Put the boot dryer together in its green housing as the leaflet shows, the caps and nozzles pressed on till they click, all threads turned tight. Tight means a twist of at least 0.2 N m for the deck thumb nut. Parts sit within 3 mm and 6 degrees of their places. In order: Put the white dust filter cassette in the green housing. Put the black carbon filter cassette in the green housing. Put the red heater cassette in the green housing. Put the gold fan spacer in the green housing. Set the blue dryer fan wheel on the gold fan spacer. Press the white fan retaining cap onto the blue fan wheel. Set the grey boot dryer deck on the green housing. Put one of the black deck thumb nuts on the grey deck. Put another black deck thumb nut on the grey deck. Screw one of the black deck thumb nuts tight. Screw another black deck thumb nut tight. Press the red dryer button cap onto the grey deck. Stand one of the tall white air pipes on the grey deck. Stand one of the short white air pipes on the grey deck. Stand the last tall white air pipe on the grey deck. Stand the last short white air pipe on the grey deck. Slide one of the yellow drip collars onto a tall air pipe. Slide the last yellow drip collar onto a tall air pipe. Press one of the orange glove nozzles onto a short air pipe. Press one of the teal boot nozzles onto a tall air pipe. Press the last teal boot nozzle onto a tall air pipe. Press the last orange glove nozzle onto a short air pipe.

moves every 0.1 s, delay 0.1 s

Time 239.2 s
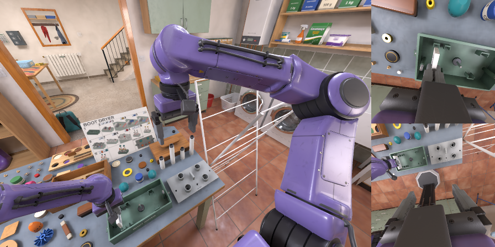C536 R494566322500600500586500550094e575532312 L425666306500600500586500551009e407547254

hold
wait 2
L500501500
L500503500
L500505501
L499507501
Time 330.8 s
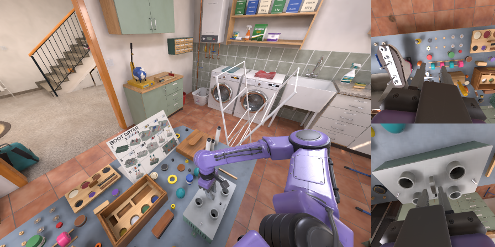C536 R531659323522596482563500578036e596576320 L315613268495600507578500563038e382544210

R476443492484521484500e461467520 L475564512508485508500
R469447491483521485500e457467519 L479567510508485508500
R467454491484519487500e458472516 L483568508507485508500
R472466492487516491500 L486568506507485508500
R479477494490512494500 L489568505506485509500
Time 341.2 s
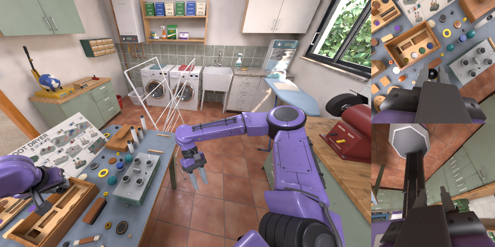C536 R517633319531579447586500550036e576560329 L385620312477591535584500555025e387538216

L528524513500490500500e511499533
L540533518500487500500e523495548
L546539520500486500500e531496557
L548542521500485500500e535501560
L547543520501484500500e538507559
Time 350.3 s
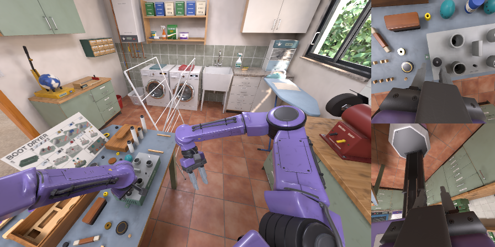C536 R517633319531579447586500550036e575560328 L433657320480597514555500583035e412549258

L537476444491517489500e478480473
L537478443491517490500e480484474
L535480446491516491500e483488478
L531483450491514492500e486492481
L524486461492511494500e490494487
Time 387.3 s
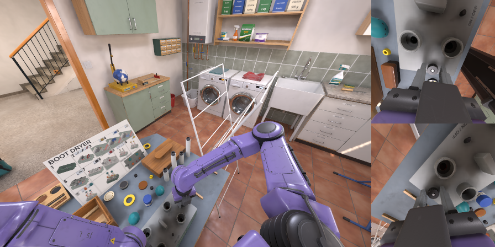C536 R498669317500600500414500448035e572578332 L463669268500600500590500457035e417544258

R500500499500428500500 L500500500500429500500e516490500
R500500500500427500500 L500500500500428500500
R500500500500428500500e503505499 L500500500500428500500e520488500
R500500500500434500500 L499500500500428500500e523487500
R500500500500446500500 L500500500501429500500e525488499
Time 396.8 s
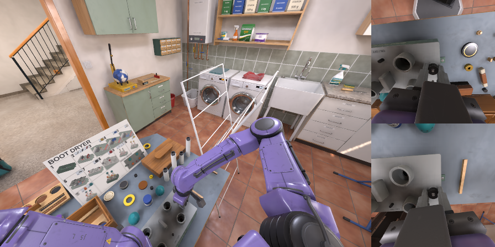C536 R498669317500600500557500582025e570573333 L463669268500600501415500447025e406553257

R500500500500568500500 L501500498499572500500
R500500500500568500500e498496500 L501500498499572500500e494509499
R500500500500568500500 L501500498499572501500e493509499
R500500500500567500500 L500500498499572501500
R500500500500561500500e498496500 L500500498499572501500
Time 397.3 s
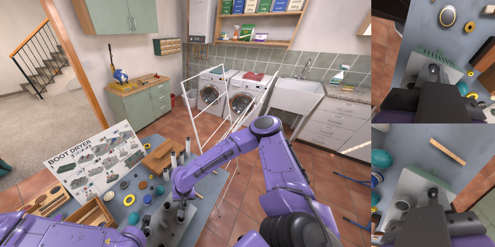C536 R498669317500600500600500499025e569572333 L463669268500600500411500545025e403557256

R500500500500552500500 L500500498500571500500
R500500500500535500500 L500500498500565500500e494507498
L500500498500556500500
L500500498500537500500
hold
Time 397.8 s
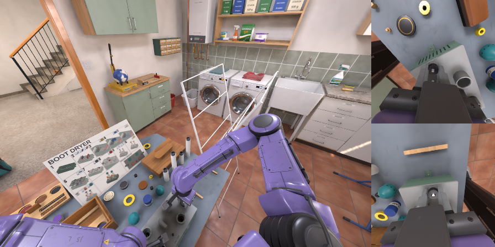C536 R498669317500600500583500444025e568570333 L463669268500600501488500599025e400560256

hold
hold
hold
R500500500500484500510e503503500 L500500499499484500510
R500500500500467500500 L500500499499468500500e502498501
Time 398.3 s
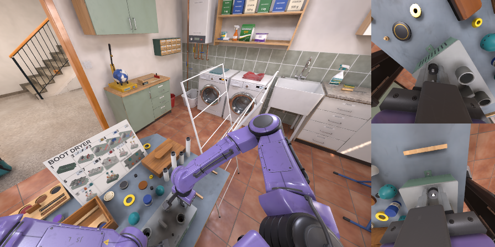C536 R498669317500600500585500447028e568570333 L463669268500600500490500600035e400560255

R500500500500448500500 L500500499500449501500
R500500500500437500500e503505500 L500500500500439501500e505494502
R500500500500430500500 L500500500500433501500
R500500500500428500500e504507500 L500500500501431500500e504494501
R500499500500427500500 L500500500501430500500
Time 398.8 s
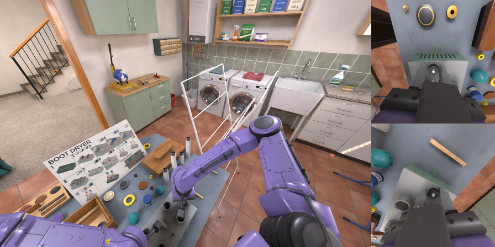C536 R498669317500600500595500530035e569572333 L463669268500600500420500559035e402557256

R500500500500427500500e504506500 L500500499501430500500e505493501
R500500500500428500500 L500500500500429500500
R500500500500428500500e503506500 L500499500500429500500e506493501
R500499500500428500500 L500499500500429500500
R500500500500427500500e504506500 L500500500500430500500e507492502
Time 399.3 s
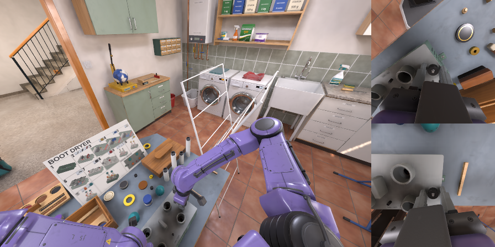C536 R498669317500600500532500595035e570574333 L463669268500600500404500473035e404555257

R500500500500427500500 L499500500500430500500
R500500500500427500500e503506500 L500500500500430500500e508493502
R500500500500427500500 L500500500500430500500
R500500500500427500500e503505499 L500500500500430500500e509493502
R500500500500428501500 L500500500500430500500
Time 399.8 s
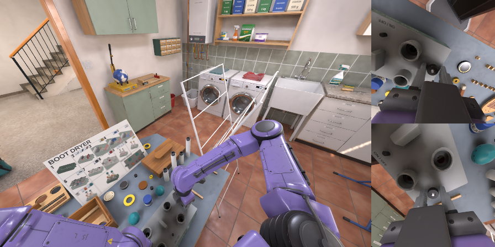C536 R498669317500600500434500575035e571576333 L463669268500600500472500404035e408552258

R500500500500428501500e504505499 L500500499500430500500e510492501
R500500500501428501500 L500500500500430500500
R500500499501427500500e502505500 L500500500500431500500e510492501
R500500499501427500500 L500500500500436500500
R500500499500427500500e502505500 L500500500500448500500e508494501
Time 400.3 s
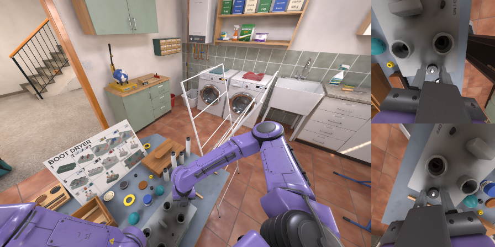C536 R498669317500600500402500481035e572577333 L463669268500600500566500425035e412548258

R500500500500427500500 L500500500500479500500
R500499500500427500500e504504499 L500500500500513500465
R500499500500428500500 L500500500500543500500e491507499
R500500500500429500500 L499500499500559500500
R500500500500435500500 L500500499500567500500e488510498
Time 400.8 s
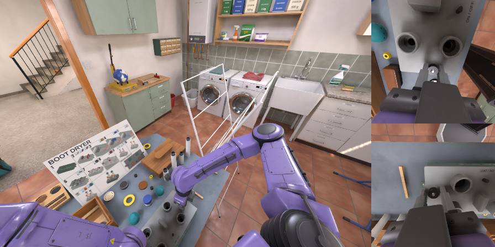C536 R498669317500600500467500406035e573579332 L463669268500600500569500427025e414547258

R500500500500446500500 L500500499500569500500
R500500500500478500500 L500500499500570500500e488510498
R500500499500511500464e500502501 L500500499500570500500
R500500499500542500500 L500500499500570500500e489510498
R500499501500558500500 L500500499499570500500
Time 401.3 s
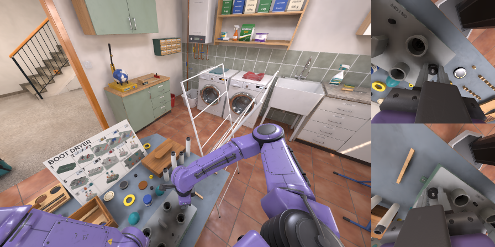C536 R498669317500600500501500400025e573580332 L463669268500600500467500406025e408552257

R500499500500566500500 L500500499499570500500e491509498
R500499501500568500500 L500500499500571501500
R500499501500569500500e498497501 L500500499500570501500e490509498
R500499501500566500500 L500500499500568500500
R500500500500486500500 L500500500500487500500
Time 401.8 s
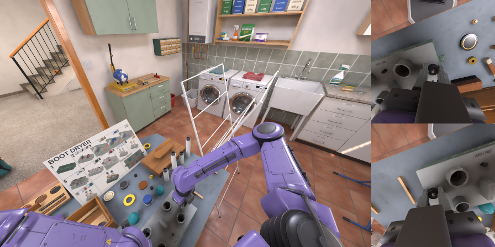C536 R498669317500600500425500434025e573578332 L463669268500600500406500467026e405554257

hold
hold
L500500501500479500500
hold
R500500500500500500510
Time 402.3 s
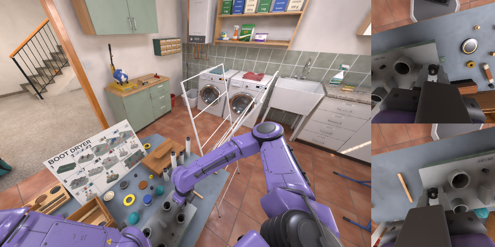C536 R498669317500600500441500420025e572578333 L463669268500600500415500448025e406553257

R500499500
R500499500500497500500
R500499500500487500500e503503500
R500500500500477500500 Le499502500
R500501500500471500500
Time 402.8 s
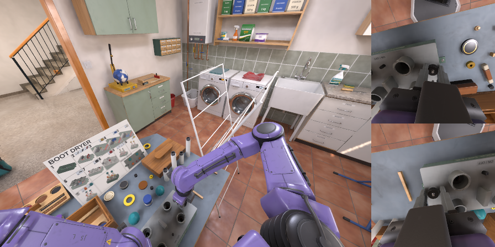C536 R498669317500600500447500415035e573578333 L463670268501600500415501447025e406554257

R500501501500476500500
R499500501500499500500
R500500501500525500465
R500500500500549500500
R500500500500562500500e499495501
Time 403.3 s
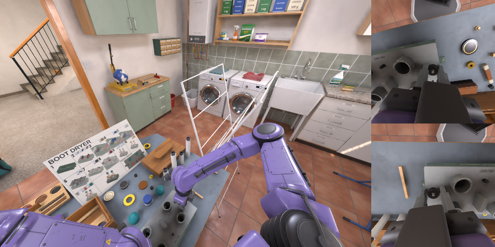C536 R498669317500600500452500412035e573579333 L463669268501600501415501447025e406554257

R500500500499568500500
R500500500499569500500e499498500
R500501500500569500500
R500500500500569500500e498498500
R500500500500570500500
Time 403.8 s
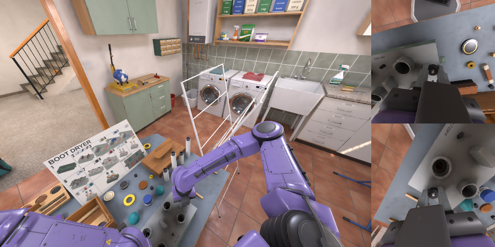C536 R498669317500600500401500490026e572577333 L463669268501600501415501447025e406554257

R500500500499570500500e498497500
R500500500499570500500
R500500500499570500500e498498500
R500500500499570500500
R500500500499570500500e498498500
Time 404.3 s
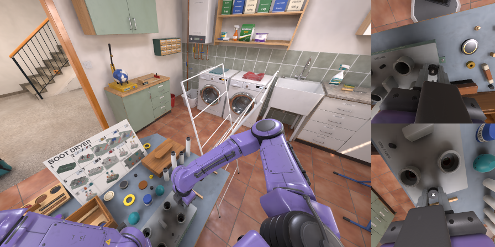C536 R498669317500600500438500578026e571575333 L463669268501600501415501447025e406553257

R500500500499570500500
R500500500499570500500e498498500
R500500500499570500500
R500500500499570500500
R500500500499570500500e497497500
